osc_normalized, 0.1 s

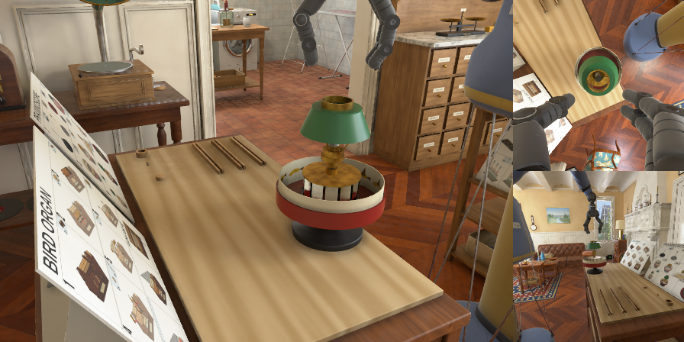R 692 88 369, 1 2 -100, -91 41 0, 80, tips 0 -52 176, 15 50 178, -15 50 178. Camera 1069 731 493, -30 -86 -42, -94 33 0

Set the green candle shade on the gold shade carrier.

[0.013, 0.029, 0.057, 0.000, 0.000, 0.000, -0.07, 0.000, 0.000, 0.000, 0.000, 0.000, 0.000, 0.000, 0.000, 0.000]
